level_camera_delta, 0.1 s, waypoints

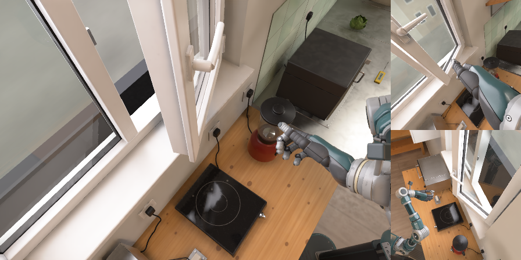R 142 485 201, -83 56 -3, 9 20 98, 0, tips 64 96 80, 23 80 105, 5 84 111, -13 78 106, -32 69 91. Camera 1248, -5 86 51, 100 5 0

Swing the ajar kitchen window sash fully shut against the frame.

R499491501500500500500t500500500i500501500m500501501r500500500
